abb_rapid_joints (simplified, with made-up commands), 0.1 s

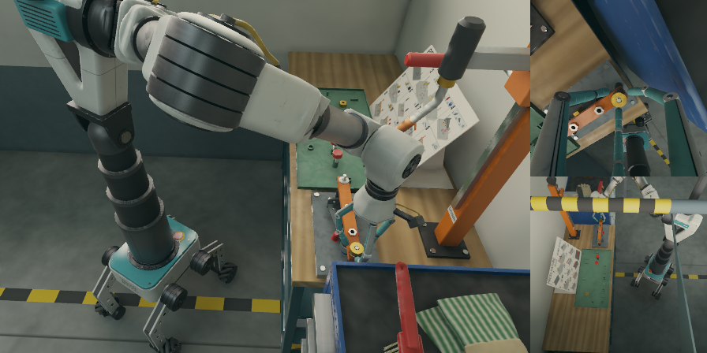R joints 61 131 -99 116 95 -53 -161, 65 -706 894, 0 0 -100, -80 60 0, 41, tips 0 -27 199, 23 13 200, -24 14 199. Torso joints 401. Base. Camera -421 -735 1583, 60 34 -72, 51 -86 2
MoveAbsJ [60.7,130.7,-98.7,115.6,95.0,-53.1,-161.4], v10, fine, tool0;
g_MoveTo 41.0;
Set_thumb [0.0,-26.8,199.2];
Set_index [23.0,13.1,199.6];
Set_middle [-23.8,13.7,199.3];
Set_torso [400.7];
Set_base [0.0,0.0,0.0];

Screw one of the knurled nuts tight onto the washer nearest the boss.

MoveAbsJ [60.7,130.8,-98.7,115.6,94.9,-53.1,-161.7], v10, fine, tool0;
g_MoveTo 40.4;
Set_thumb [0.0,-25.8,199.3];
Set_index [21.6,12.7,199.6];
Set_middle [-22.8,13.2,199.3];
